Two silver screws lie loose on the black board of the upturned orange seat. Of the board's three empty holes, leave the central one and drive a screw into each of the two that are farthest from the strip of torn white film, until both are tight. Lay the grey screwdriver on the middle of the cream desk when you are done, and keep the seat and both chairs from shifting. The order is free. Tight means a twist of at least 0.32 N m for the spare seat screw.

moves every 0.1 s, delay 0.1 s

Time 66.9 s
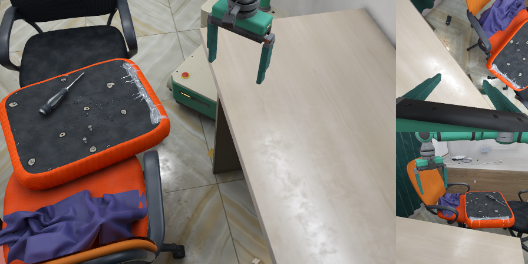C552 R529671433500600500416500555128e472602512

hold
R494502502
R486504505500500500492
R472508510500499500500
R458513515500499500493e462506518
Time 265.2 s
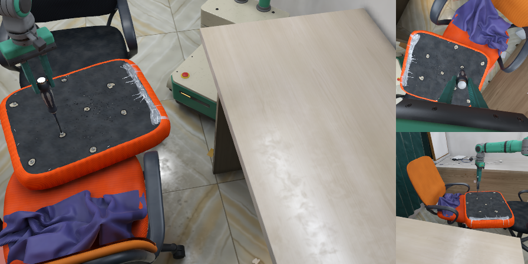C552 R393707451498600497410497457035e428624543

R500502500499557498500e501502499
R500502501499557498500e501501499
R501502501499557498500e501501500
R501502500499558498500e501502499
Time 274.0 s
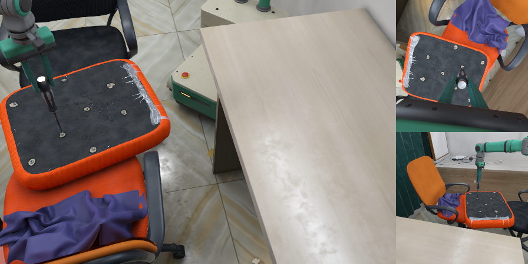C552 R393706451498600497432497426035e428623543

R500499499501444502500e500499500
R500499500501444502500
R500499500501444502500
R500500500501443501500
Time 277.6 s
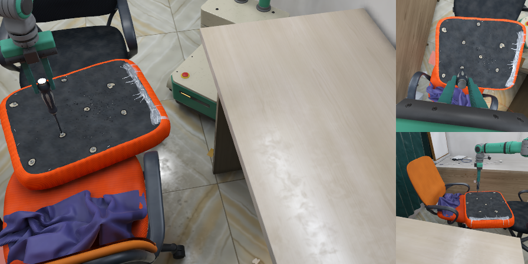C552 R393707450498600497590503543035e429625542

R500495501501443501500e498495501
R500497500501441502500e500495499
R500499500502441502500e500498499
R500500501502441502500e500499500
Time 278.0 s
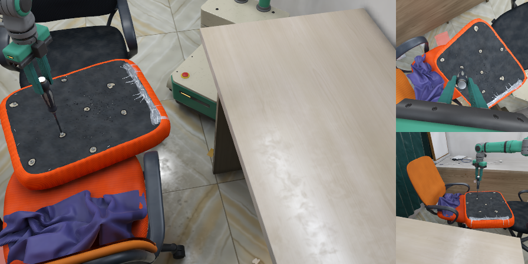C552 R393706451498600497516503599035e428624543

R500500501502441502500e500499500
R500499500501441501500e499499500
R500499500501441501500e500499500
R499499500501441502500e500499500
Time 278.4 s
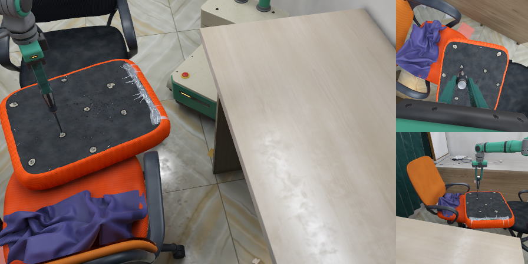C552 R393706451498600497434501575035e428624543

R500500500501442502500e500499500
R500500500501443502500e500499500
R499499500501443502500e500499500
R499499500501444502500e500499500
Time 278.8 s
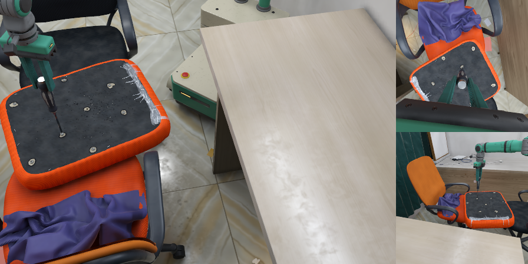C552 R393706451498600497400498509035e428624543

R500499500501444502500e500499500
R500499500501443502500e500499499
R500499500501443502500e501499499
R500500499501444502500e501499499
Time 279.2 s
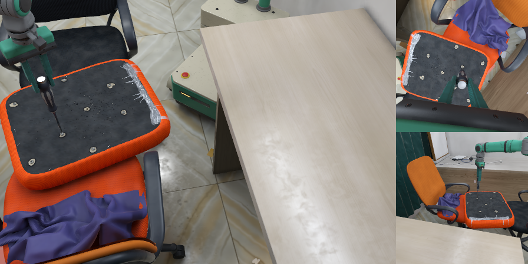C552 R393706451498600497428497431035e428623543

R500500499501444502500e501499499
R500499499501444502500
R500499500501444502500
R500499500501444501500
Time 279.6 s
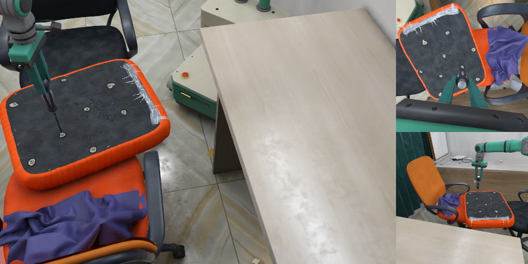C552 R393706450498600497514498401035e428624543

R500501500501454501500e501499499
R500505500500476501500e501500499
R500506500500504500500e501502499
R500503500499532499500e501502499
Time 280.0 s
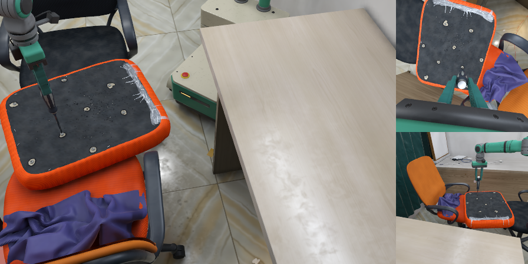C552 R393707450498600497549498413035e429624542

R500502500499550499500e500501500
R499502501499556498500e500501501
R499502501499557498500e500502501
R500502501499558498500e500502501
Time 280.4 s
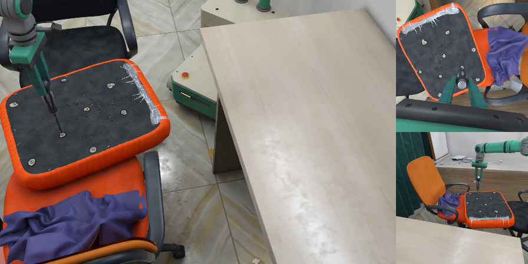C552 R393707450498600497473497404035e429624542

R500502501499558499500e500501501
R500502501499557498500e500501500
R500502501499557498500e500502500
R501502500499558498500e500502500
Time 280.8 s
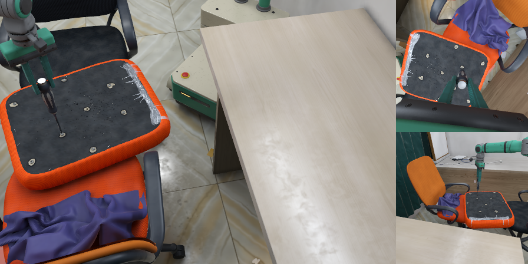C552 R393707451498600497410497457035e428624543

R501502500499558498500e500502500
R501502500499557498500e501502500
R501502501499557498500e500501500
R501502501499558498500e500501500
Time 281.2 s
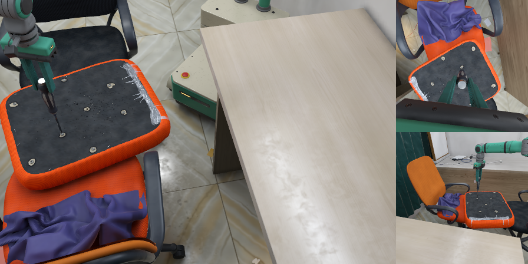C552 R393708451498600497408499539035e428624543

R500502500499559498500e501502499
R501502500499560498500e502502498
R501502500499561498500e502502499
R500502500499560498500e501502499
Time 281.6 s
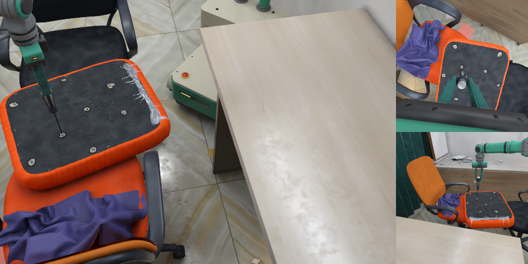C552 R393708451498600497472502596035e428625543

R500502500499560498500e502502498
R501502500499560498500e501502499
R501502500499560498500e501502499
R500502501499560498500e501502499
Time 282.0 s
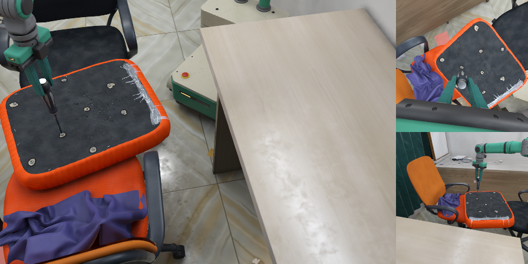C552 R393708450498600497547504588035e429625543

R500502501499559498500e501502499
R500502501499540498500
R500502500500517499500
hold
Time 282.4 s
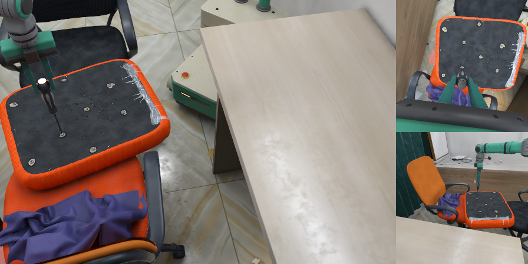C552 R393708450498600496592503538035e429626543

hold
R500498501501476500500
R501495501501451501500
R501495501501442502500e498495501
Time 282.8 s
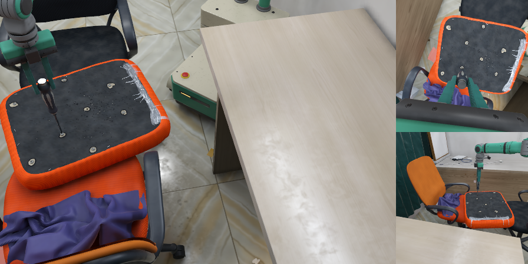C552 R393707450498600497581503559035e429626542

R500498501501441502500e499495500
R500498500502441502500e500497499
R500499501502441502500e500499499
R500499500502440502500e500499500
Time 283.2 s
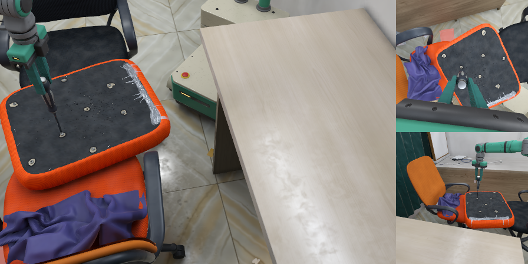C552 R393706451498600497494503600035e428624543

R500500501501441501500e500499500
R500500500501441501500e500499500
R499500500501441502500e500499500
R500499500501442502500e500499500
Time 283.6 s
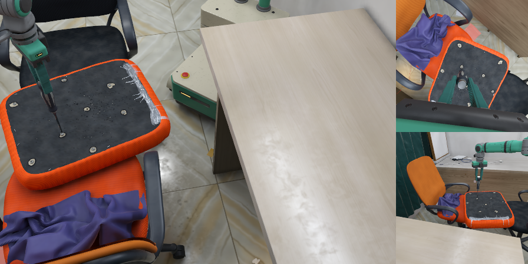C552 R393706451498600497419500558035e428624543

R500499500501443502500e500499500
R499499500501443502500e500499499
R499499500501444502500e501499499
R500499500501444502500e500499499
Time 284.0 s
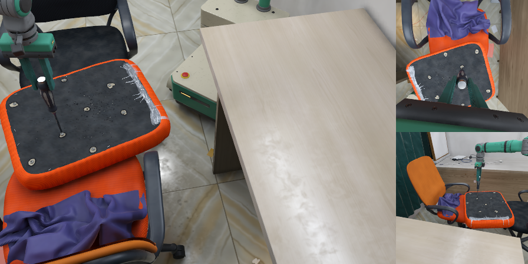C552 R393706451498600497401498487035e428624543

R500500500501443502500
R500500499501443502500
R500500499501444502500
R500499499501444502500e501497499
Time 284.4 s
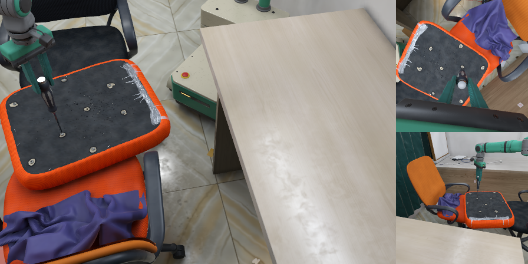C552 R393706451498600497444496417035e428624543

R500499500501444502500e500496499
R500499500501444502500e500498499
R500500500501444502500e500499499
R500501500501454501500
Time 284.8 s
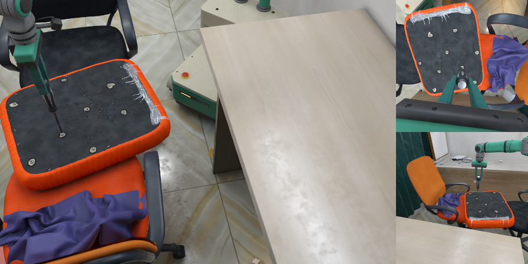C552 R393707451498600497535498406035e428623542

R500504500500476500500
R500505500500504500500
R499503500499532499500
R500502500499550499500
